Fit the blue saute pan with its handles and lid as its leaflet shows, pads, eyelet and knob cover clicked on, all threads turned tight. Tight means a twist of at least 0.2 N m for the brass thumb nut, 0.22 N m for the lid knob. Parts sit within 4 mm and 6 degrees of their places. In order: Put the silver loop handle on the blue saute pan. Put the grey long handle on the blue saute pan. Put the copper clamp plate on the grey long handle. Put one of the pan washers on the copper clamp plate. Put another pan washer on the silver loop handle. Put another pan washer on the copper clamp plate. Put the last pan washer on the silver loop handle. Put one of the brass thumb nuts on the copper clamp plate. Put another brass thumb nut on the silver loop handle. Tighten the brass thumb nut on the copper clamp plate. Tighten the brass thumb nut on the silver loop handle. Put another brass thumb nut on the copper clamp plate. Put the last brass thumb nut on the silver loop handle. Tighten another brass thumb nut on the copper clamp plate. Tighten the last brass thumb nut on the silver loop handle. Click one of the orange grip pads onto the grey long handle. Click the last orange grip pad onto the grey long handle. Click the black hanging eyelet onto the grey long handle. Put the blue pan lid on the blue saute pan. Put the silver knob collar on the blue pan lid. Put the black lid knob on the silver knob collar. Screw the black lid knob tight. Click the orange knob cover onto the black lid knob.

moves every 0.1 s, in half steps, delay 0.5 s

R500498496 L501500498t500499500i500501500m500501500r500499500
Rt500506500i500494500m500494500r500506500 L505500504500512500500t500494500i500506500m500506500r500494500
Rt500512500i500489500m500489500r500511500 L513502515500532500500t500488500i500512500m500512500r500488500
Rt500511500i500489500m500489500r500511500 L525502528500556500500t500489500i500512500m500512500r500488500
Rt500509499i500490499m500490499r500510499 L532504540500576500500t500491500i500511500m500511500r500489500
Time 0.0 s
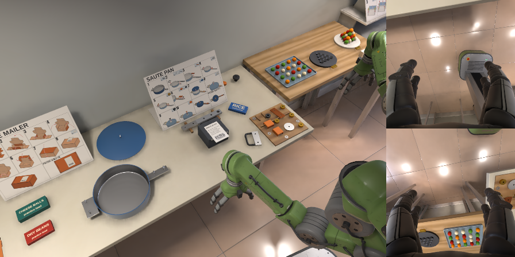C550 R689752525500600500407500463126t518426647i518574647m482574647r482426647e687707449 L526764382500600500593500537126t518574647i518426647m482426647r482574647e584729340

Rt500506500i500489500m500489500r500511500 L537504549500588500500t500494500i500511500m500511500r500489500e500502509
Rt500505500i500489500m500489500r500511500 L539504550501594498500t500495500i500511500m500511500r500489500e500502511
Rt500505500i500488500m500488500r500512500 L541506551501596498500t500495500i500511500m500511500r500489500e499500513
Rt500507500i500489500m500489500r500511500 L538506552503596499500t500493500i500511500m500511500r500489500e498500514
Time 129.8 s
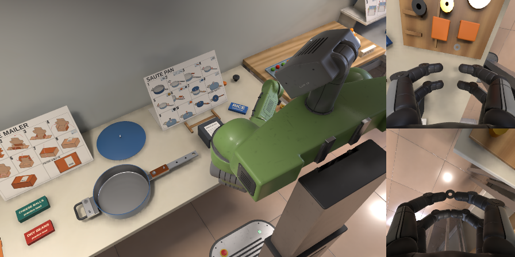C550 R663797521499600500414500551012t518486631i518514631m482506630r482494630e626745452 L578786490499600500563500422026t518521631i518479631m482479631r482521631e543718420

hold
hold
hold
hold
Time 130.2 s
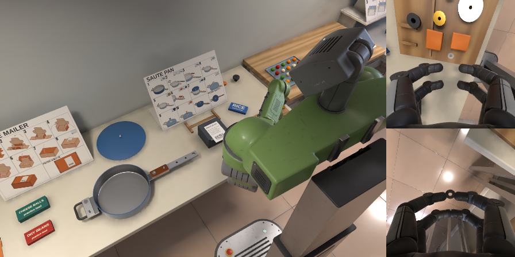C550 R668796522500600500414500551012t518486631i518514631m482506630r482494630e633745453 L583786491500600500563500422026t518521631i518479631m482479631r482521631e550718420

hold
hold
hold
L500518496
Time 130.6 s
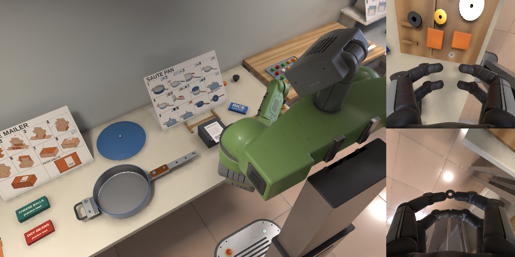C550 R667796522500600500414500551012t518486631i518514631m482506630r482494630e633745453 L583786491500600500563500422026t518521631i518479631m482479631r482521631e551718420

L502538496
L502550496
L501552498
L499548497503498499500
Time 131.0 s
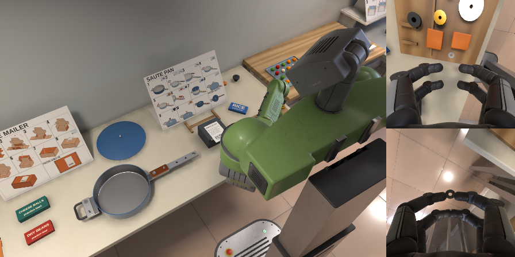C550 R667796522500600500414500551012t518486631i518514631m482506630r482494630e633745453 L582786491500600500563500422026t518521631i518479631m482479631r482521631e551718420

L497542497
L499536497
L499530497
L500516496500500500500
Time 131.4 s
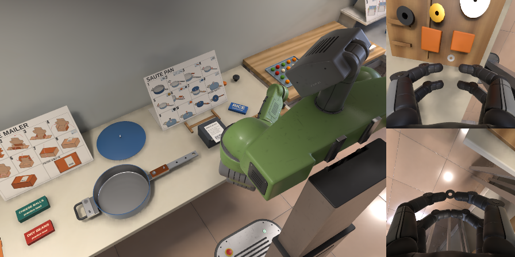C550 R668796522500600500414500551012t518486631i518514631m482506630r482494630e633745453 L583794490500600499563500422026t518521631i518479631m482479631r482521631e551720421

L499506497
hold
Lt500497500i500502500m500503500r500497500
Lt500494501i500504501m500505500r500495500
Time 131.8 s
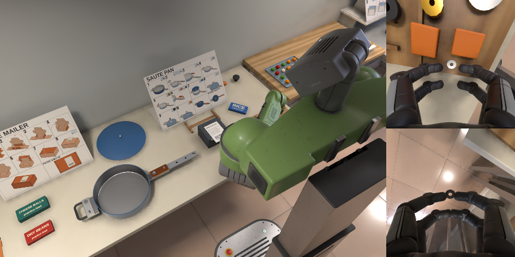C550 R667796522500600500414500551012t518486631i518514631m482506630r482494630e633745453 L583803491500600500564500423026t518521631i518479631m482479631r482521631e551724421

Lr500495500
Li500504501m500505500r500495500
L498502495t500498500i500505500m500505500r500495500
Li500505500m500505500r500495500
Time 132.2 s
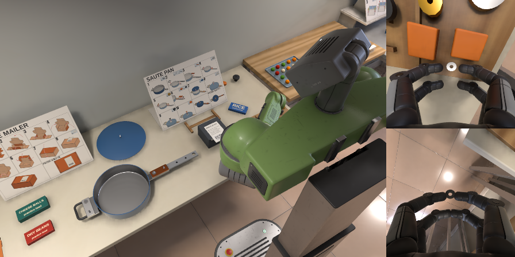C550 R667796522500600500414500551012t518486631i518514631m482506630r482494630e633745453 L583805491500600500564500423026t518521630i518479630m482479631r482521631e551724422

Lt500497500i500505500m500505500r500495500
Li500504501m500505500r500495500
Lt500502500i500499500m500505500r500495500
Lm500505500r500495500
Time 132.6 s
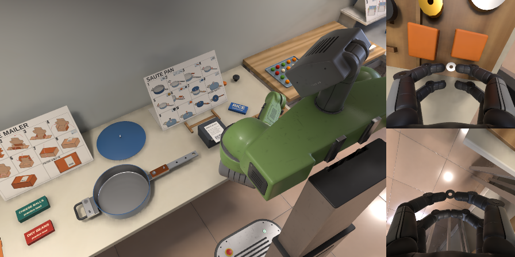C550 R668796522500600500414500551012t518486631i518514631m482506630r482494630e633745453 L583805491500600500564500423016t518515631i518483630m482485631r482515631e551724422

Lt500499499i500502499m500501499r500499499
Lt500496499i500505498m500503497r500497497
L498498495i500506498m500504496r500496496
L498492495m500504498r500496498
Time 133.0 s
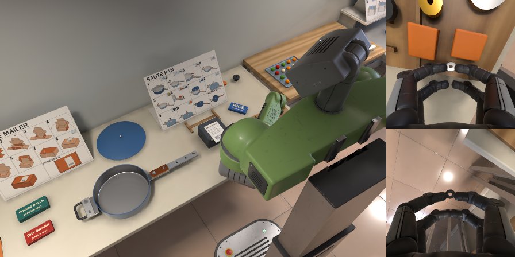C550 R667796522500600500414500551012t518486631i518514631m482506630r482494630e633745453 L583804491500600501564500423011t518514631i518487631m482491631r482509631e551724422

L498484495i500507498
L499474497
L499468497
L499464497
L499468497
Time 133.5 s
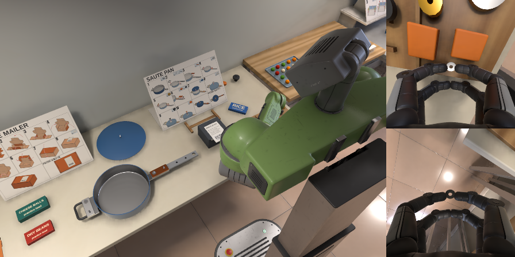C550 R668796522500600500414500551012t518486631i518514631m482506630r482494630e633745453 L583805491500600500564500423011t518514630i518487630m482493629r482506629e551725422

L499480497
hold
hold
hold
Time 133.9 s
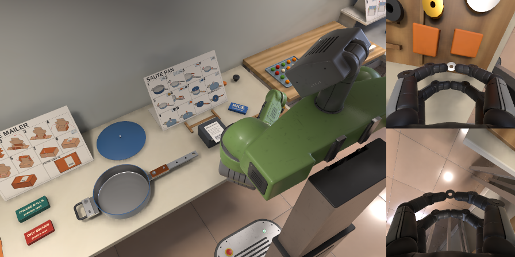C550 R667796522500600500414500551012t518486631i518514631m482506630r482494630e633745453 L583800491500600500564500423011t518514631i518487631m482494630r482506630e551723421

R493468497 L495472496500476500500
R481436494 L488446493500450500500
R453418488 L473436488500434500500
R421422481 L460444482500428500500
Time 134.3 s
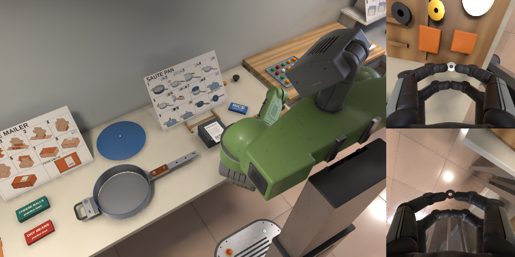C550 R667796522500600500414500551012t518486631i518514631m482506630r482494630e633745453 L583796490500600500564500423011t518514631i518487631m482494630r482506630e551722420

R396440478 L447454481500426500500
R380462476 L438464477500426500500
R373482475i500493497m500495498r500505498 L430474476498424499500
R373494475 L424480473497424501500
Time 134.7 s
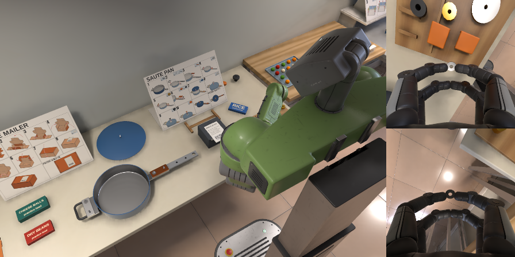C550 R665788521500600500414500551012t518486631i518514631m482506630r482494630e633744453 L581789490500600500580500439011t518514631i518487631m482494630r482506630e550721419

R373498475499498502500 L417488470497424501500
R373500475 L412494468499426502500
R372500474 L408498466499426502500
R370498472 L406500465497424501500
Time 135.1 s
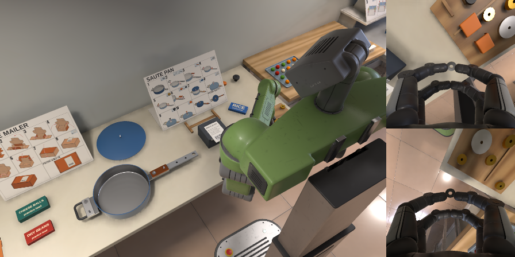C550 R643777517501600501414500551011t518487630i518513631m482506630r482494630e624743448 L570780486501600501599499489011t518514631i518487631m482494630r482506630e544723414

R372498472 L405500467497424501500
R372500472 L405500467499424502500
R373500471 L405500467499424502500
R375498467 L406502465498426499500
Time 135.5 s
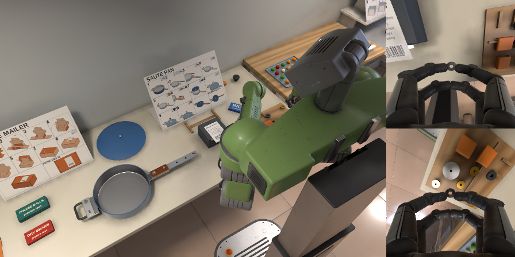C550 R617777513501600501414500551010t518487631i518513631m482506630r482494630e615743441 L552778481500600501591499542011t518514631i518487631m482494630r482506630e536726406

R375498462499498502500 L408500462498426499500
R376498459 L408500460499424502500
R379498453 L408500460499424502500
R381498448 L409500458497426501500
